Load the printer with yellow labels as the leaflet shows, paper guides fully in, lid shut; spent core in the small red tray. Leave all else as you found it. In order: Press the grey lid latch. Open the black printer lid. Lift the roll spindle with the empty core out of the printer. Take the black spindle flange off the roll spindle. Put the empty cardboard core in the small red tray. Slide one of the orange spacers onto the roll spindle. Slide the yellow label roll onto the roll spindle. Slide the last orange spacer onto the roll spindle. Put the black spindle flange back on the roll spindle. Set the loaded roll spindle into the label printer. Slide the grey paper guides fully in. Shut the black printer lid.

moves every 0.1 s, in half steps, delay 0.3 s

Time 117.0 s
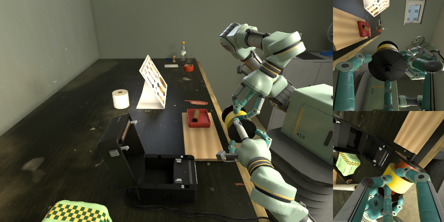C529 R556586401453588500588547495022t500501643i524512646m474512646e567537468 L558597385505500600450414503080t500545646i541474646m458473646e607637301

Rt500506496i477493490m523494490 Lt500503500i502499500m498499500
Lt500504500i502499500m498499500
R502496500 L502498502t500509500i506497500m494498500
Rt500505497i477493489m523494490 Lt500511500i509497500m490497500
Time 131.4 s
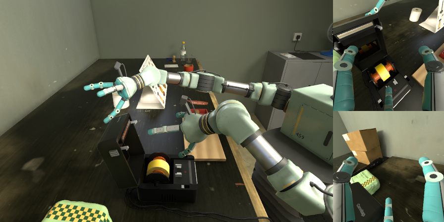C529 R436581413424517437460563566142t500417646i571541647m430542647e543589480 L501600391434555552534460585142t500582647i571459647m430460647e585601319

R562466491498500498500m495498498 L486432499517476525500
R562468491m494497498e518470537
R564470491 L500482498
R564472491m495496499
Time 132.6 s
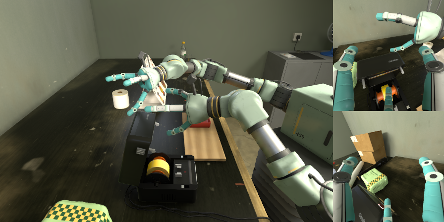C529 R460571411424517437460563566142t500417646i571541647m426539646e551579498 L495580391412528539523452585142t500582647i571459647m430460647e584601322

R542494496m501501500
R524494499
hold
hold
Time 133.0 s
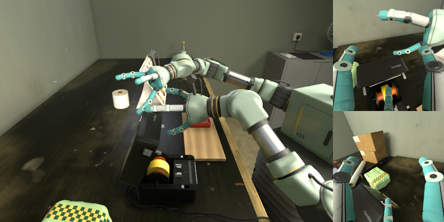C529 R469570410424517437460563566142t500417646i571541647m429540647e553579503 L495580391412528539523452585142t500582647i571459647m430460647e584601322

hold
Lm500499500
hold
hold
R502498496 L502498496m501500500
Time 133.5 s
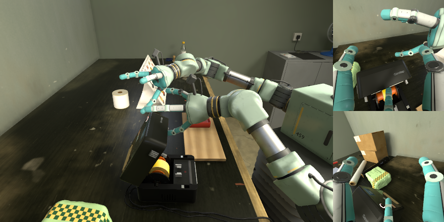C529 R471570410424517437460564566142t500417646i571541647m429541647e554579504 L495580391412528539522452585142t500582647i571459647m428459646e584601322

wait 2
R502498498
hold
L504498498
hold
R506492504 L512506499500502498500
R511482518 L534524500498506492500m501500501
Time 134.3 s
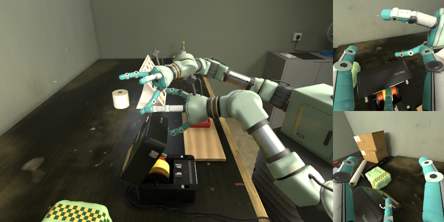C529 R471570410424517437460564566142t500417646i571541647m429541647e553579504 L495580391412528539522452585142t500582647i571459647m428459646e584601322

R520470533 L554546502493514488500
R528466545502500498500 L568566503491518484500e518536465
R543472556504500496500 L568578503491520482500e519540467
R561492565508502492500 L564586505489520482500m501500500
R582512576511502487500 L556590507489522482500
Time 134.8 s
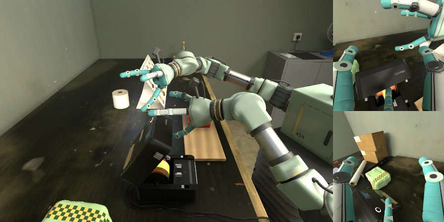C529 R472568413424517437460563566142t500417646i571541647m429541647e554579505 L499584391415531542524452585142t500582647i571459647m429459647e585602320

R596528584513502483500e562498579 L548594508489522482500
R606536587515502481500 L540594508489522482500
R610542587517502479500 L532594509489520484500m502501500
R612544587517502477500 L524588507489518486500m503501501
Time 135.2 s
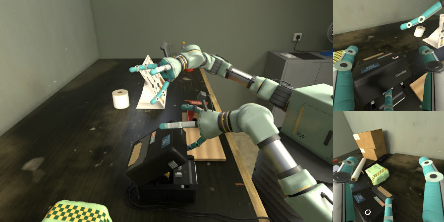C529 R481567423424522439463563569142t500417646i571541647m429541647e560577513 L509597392423541548528455585142t500582647i571459647m428459646e588607314

R612544587519502477500 L516580507491516488500
R612544589517502477500 L512570505492514490500m504501502
R612544589517502479500 L512562501494512492500
R600540580515502481500 L520550495494510494500m506502502
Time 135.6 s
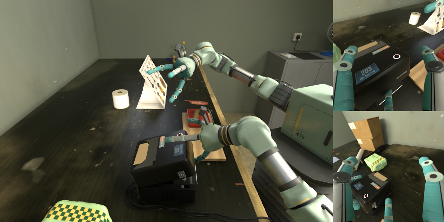C529 R497574436426535442470560574142t500417646i571541647m429541647e571579526 L514612393432550553533457584142t500582647i571459647m427458645e591613312

R571526555511500485500 L535534484496508494500
R541514528 L545506476494506494500m506501502
L541466476491504488500m502500501
L523426485485504485500m498499500
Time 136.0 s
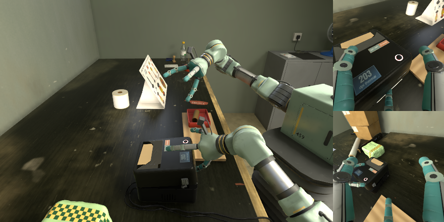C529 R513581450430547446477557579142t500417646i571541647m429541647e581584536 L516622394437555555536458583142t500582647i571459647m428459646e592617311

L500390498481502479500
L476376509481502479500
L451388518483500483500
R502496500 L435420519489500488500
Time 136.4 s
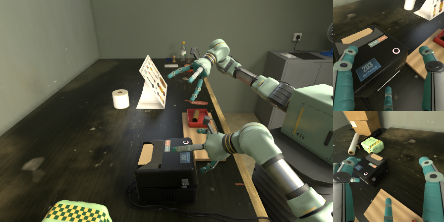C529 R516582451431550447479556580142t500417646i571541647m429541647e584585538 L521618390442561554536460584142t500582647i571459647m430459647e594613307

L431458517
L441492513e473490557
L460518508
L480532505
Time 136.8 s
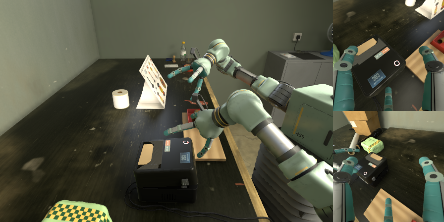C529 R516582452432550447479556580142t500417646i571541647m429541647e584586538 L514602393448570549533464587142t500582647i571459647m429459647e588593316

L494538500
L500534500m499499499
L502524500
L504504496
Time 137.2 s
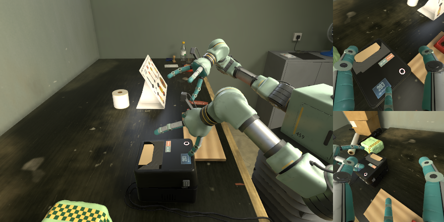C529 R516582452432550447479556580142t500417646i571541647m429541647e584585538 L507604395448571548533464588142t500582647i571459647m430460647e585592323

L512482489
L521462481m497498499
L533442472
L546436462504500504500m499499500
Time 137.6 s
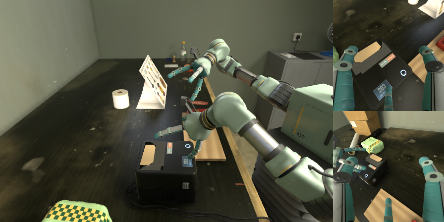C529 R516582452432550447479556580142t500417646i571541647m429541647e584585538 L507607394448571548533465588142t500582647i571459647m431461647e584594322

L562446445506500506500
L577458428510500510500m501501500
L592472410513500513500e565538395
L602480399515500515500
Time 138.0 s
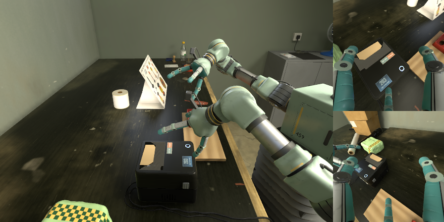C529 R516582452432550447479556580142t500417646i571541647m429541647e584585538 L511600391448570548533464587142t500582647i571459647m428458646e586591319

L607484395515500517500
L598486406513500515500
L569490435
L538494464
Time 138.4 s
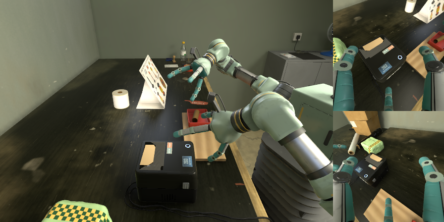C529 R516582452432550447479556580142t500417646i571541647m429541647e584585538 L524596378443563552535461585142t500582647i571459647m429459646e595594304

L515496487
hold
hold
L504496498
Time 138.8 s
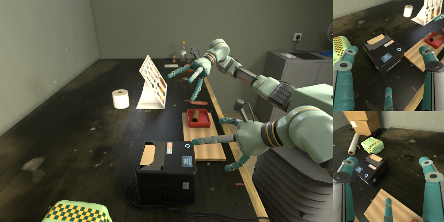C529 R516582452432550447479556580142t500417646i571541647m429541647e584585539 L534594368440558555537459583142t500582647i571459647m429459646e606600292

hold
hold
hold
hold
hold
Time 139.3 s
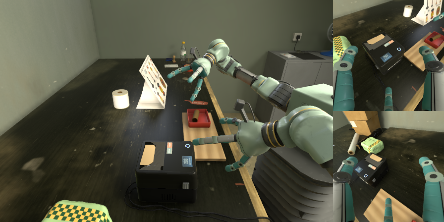C529 R516582452432550447479556580142t500417646i571541647m429541647e584585539 L534594368440558555537459583142t500582647i571459647m429459646e607600291

hold
hold
hold
hold
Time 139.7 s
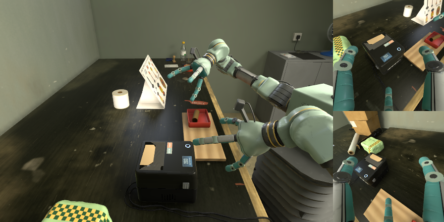C529 R516582452432550447479556580142t500417646i571541647m429541647e584585538 L534594368440558555537459583142t500582647i571459647m429459646e607600291

hold
hold
hold
hold
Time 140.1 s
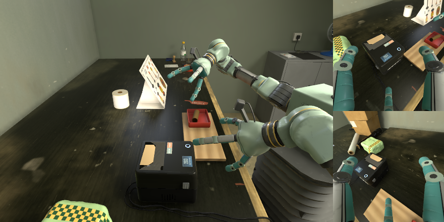C529 R516582452432550447479556580142t500417646i571541647m429541647e584585538 L534594368440558555537459583142t500582647i571459647m429459646e607600291

done
